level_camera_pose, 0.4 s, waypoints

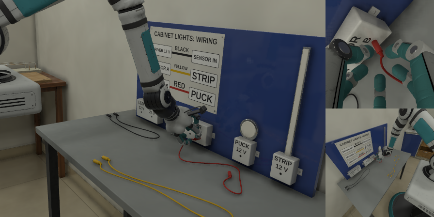R 123 416 1101, 50 65 57, -66 71 -24, 37, tips 0 -26 147, 25 -8 147, 16 22 147, -15 21 147, -25 -8 147. Base. Camera 1301, 2 29 96, 100 -5 0
R531604525550565557434571476037t500500500i500500500m500500500r500500500l500500500 B500500500

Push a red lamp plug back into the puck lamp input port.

R533597511544563564440574469037r499499500
